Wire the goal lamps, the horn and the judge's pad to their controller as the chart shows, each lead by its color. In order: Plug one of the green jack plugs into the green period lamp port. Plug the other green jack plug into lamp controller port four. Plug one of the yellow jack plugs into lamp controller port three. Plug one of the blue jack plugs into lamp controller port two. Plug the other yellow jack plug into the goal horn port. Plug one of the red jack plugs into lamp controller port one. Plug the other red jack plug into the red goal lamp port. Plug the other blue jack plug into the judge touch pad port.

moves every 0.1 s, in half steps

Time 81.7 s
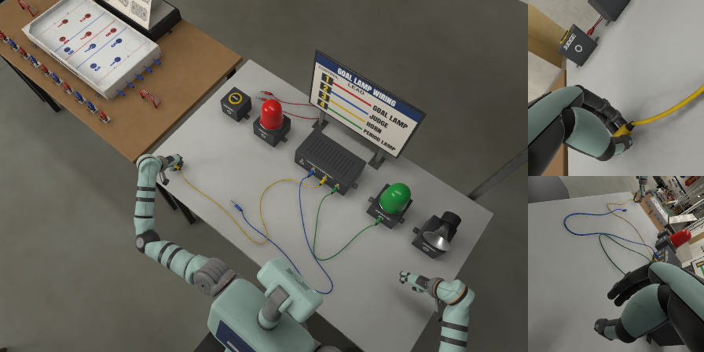C566 R618848303502600504423499564028t513519604i518560605m504560606e614817220 L400877433497600505436502423010t513471603i518449605m503448605e383857346

L535422486507516495500
L558428482512518490500
L574442480515518484500
L581454479516518480500
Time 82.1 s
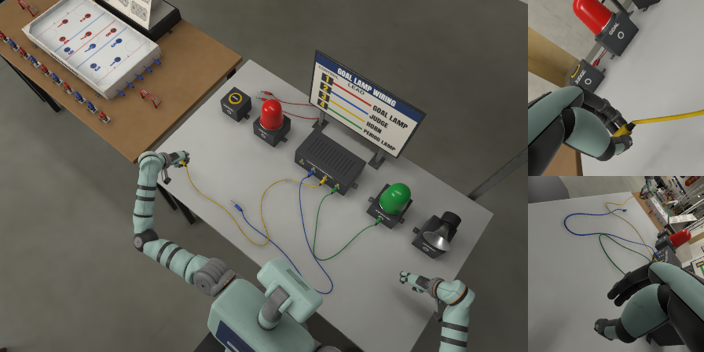C566 R618848303502600504423499564028t513519604i518560605m504560606e614817220 L412862430504599513428512432010t513471603i518449605m503448605e383854346

L583460480516518478500e510530504
L581462478516518476500
L581460476516518476500
L582460472516518476500
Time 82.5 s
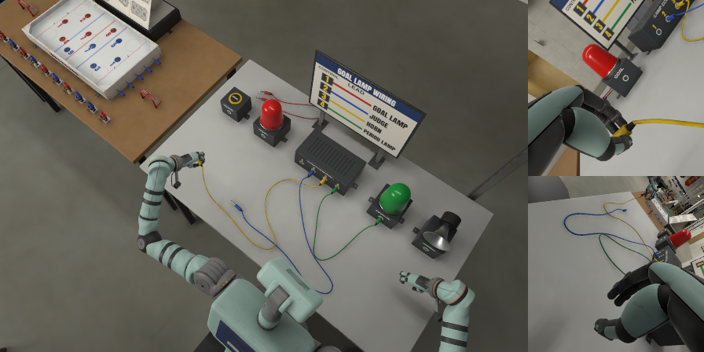C566 R618848303502600504423499564028t513519604i518560605m504560606e614817220 L431854426522595523423532445010t513471603i518449605m503448605e385860346

L583462466514520476500
L584468460512520480500
L585472454507522483500
L585478446504524487500
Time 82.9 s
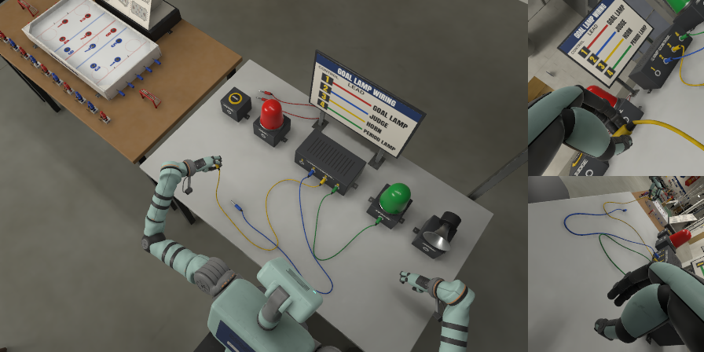C566 R618848303502600504423499564028t513519604i518560605m504560606e614817220 L450847417539588527421547460010t513471603i518449605m503448605e387864348

L584484439501524492500t502490497m500504499
L584490437501524494500e515508519
L584490437501524494500
L584492439501526494500
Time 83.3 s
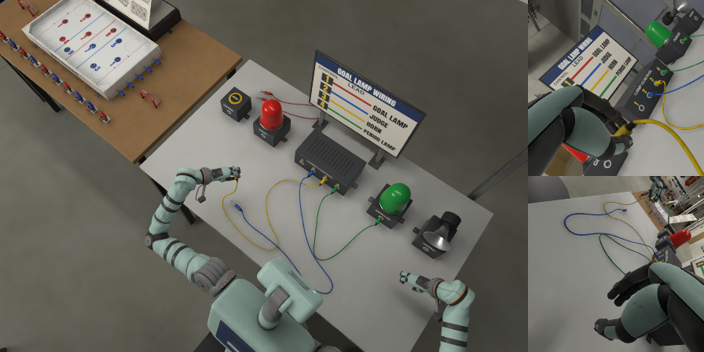C566 R618848303502600504423499564028t513519604i518560605m504560606e614817220 L469845404547586520418551475010t513471603i518449605m503448605e390865351

L584494439501526496500
L584494439499526496500
L586496440499526494500
L586498440499526494500
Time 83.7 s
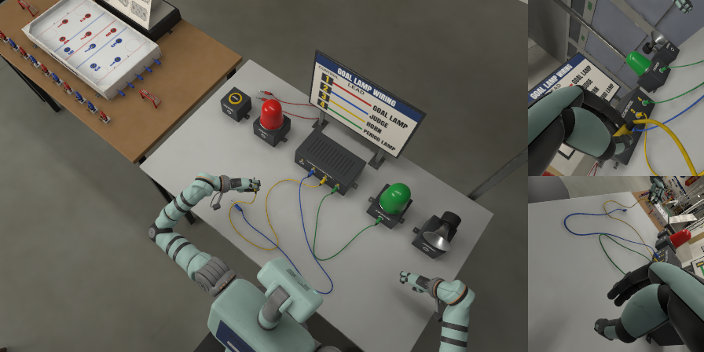C566 R618848303502600504423499564028t513519604i518560605m504560606e614817220 L485844392551585512416553489010t513471603i518449605m503448605e393863357

L586496440499524494500
L586496440499524494500e538482547
L585498442501526494500
L585498442501526494500
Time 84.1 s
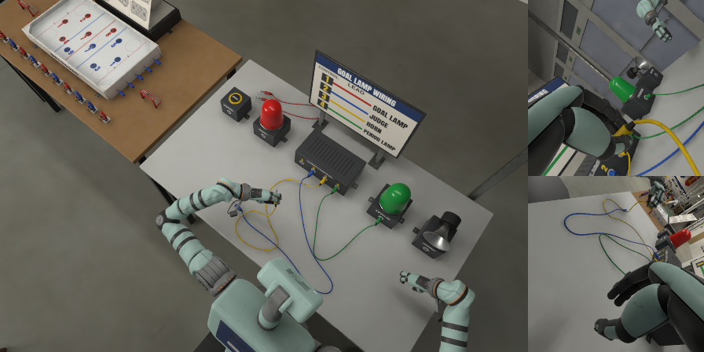C566 R618848303502600504423499564028t513519604i518560605m504560606e614817220 L504844379556583502417555504010t513471603i518449605m503448605e401857367

L583500441499526496500
L583504441498526498500e570476555
L581512443502526502500e584488555
L572522446504526511500e594498553
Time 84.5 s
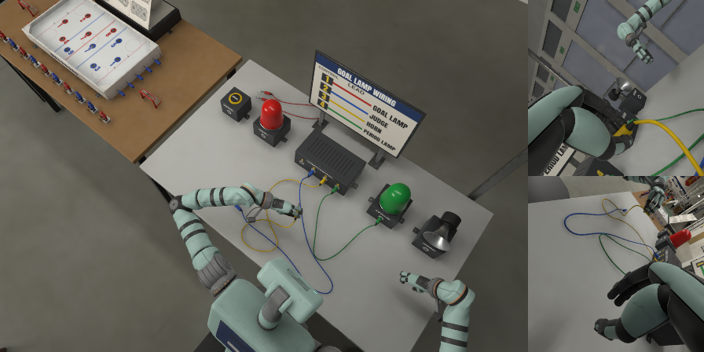C566 R618848303502600504423499564028t513519604i518560605m504560606e614817220 L525846364554583490420555523010t513471603i518449605m503448605e416851379

L566532448505526517500
L560538456508526522500
L556538461510524524500
L556538461512524522500
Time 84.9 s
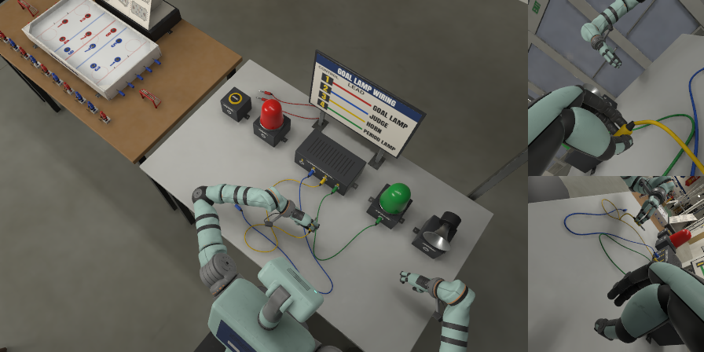C566 R618848303502600504423499564028t513519604i518560605m504560606e614817220 L538855355538591486418540541010t513471603i518449605m503448605e437851387

L559536464513524520500
L560528468511522516500
L558518469508520510500
L547508474503516505500
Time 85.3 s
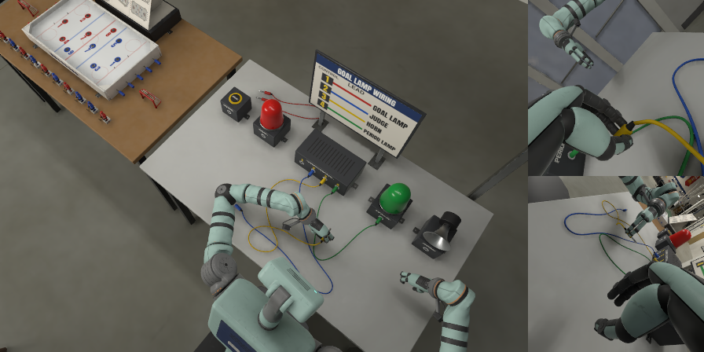C566 R618848303502600504423499564028t513519604i518560605m504560606e614817220 L550862347524596488423526557010t513471603i518449605m503448605e459852389

L534502481502512500500
L516500489
hold
hold
